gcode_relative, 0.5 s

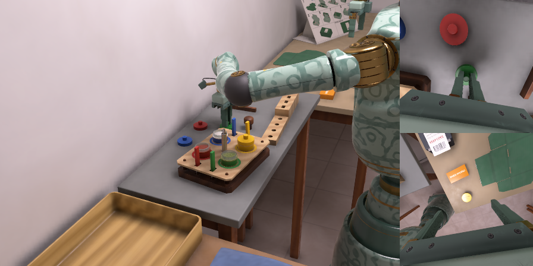R 382 -400 224, 0 -1 -100, 14 -99 1, 110. L 535 233 23, 0 0 -100, 14 -99 0, 14. Base. Camera -338 1256 705, 62 -63 -47, -73 -68 -5

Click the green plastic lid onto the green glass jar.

T2 G91 G1 X-6.7 Y8.4 Z58.3 A0.0 B0.0 C0.0 S6.6
